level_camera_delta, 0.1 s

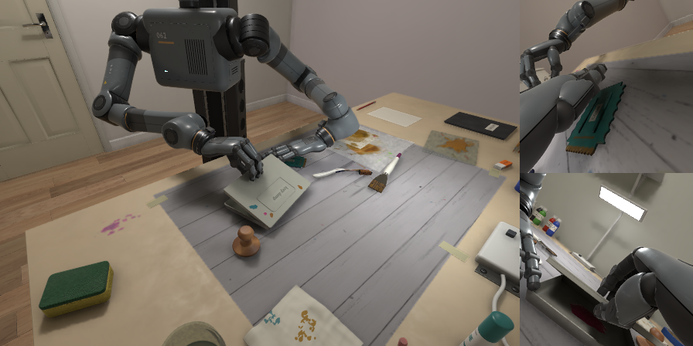R -13 374 545, 60 75 -27, 68 -66 -32, 9, tips 16 32 124, 24 57 125, 6 58 124, -13 55 120. L 93 466 689, -32 94 -12, 89 34 29, 28, tips 58 -103 74, 33 -142 97, 6 -153 101, -22 -144 97. Camera 1187, 0 57 82, 100 0 0

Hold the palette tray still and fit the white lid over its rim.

R498505501500500503491t501510497i500493498m500495498r500500500 L500502500501500499501t500500500i500500500m500500500r501504505
